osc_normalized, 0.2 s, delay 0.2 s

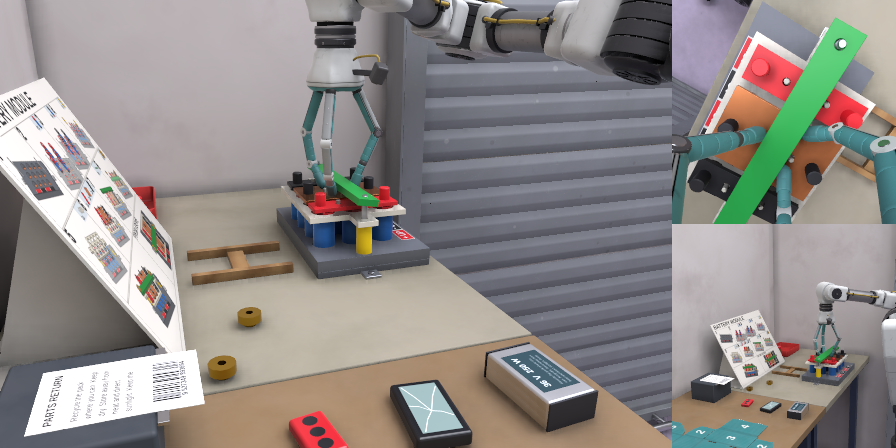R 424 -422 100, 0 0 -100, 100 -3 0, 41, tips 0 -27 200, 23 13 200, -23 14 200. Base. Camera 709 389 320, -31 -90 -31, -94 33 -1

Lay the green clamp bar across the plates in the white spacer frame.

[-0.003, 0.003, -0.010, 0.000, 0.000, 0.000, 0.51, 0.000, -0.006, -0.005, 0.007, 0.011, 0.001, -0.010, 0.003, 0.000, 0.000, 0.000, 0.000]
